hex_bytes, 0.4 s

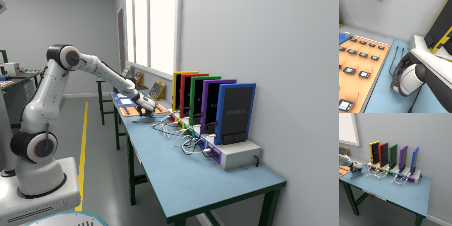R -154 440 1279, -10 93 36, 97 0 26, 0, tips 25 57 155, 27 73 157, 9 64 89, -14 61 79, -31 59 72. Base. Camera 452, 1 30 95, 100 -2 0

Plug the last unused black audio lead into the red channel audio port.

7956E17C18077FE7F4FFF800800800800800800800800800800800800800800800800800800
